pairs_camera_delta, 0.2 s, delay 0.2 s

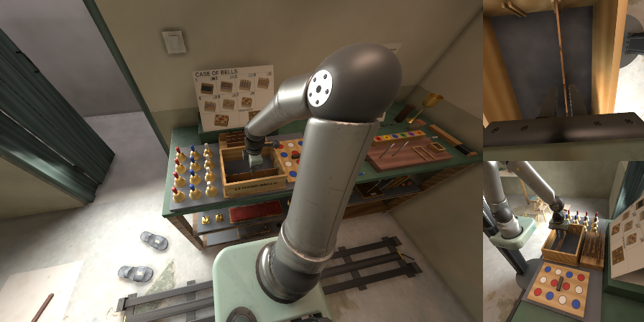R 50 33 734, 0 63 77, 18 76 -62, 18. Camera 703, 0 -63 -78

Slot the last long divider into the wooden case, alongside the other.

position x=-11 y=-85 z=-14 rotation rx=-0.1 ry=+0.0 rz=+0.1
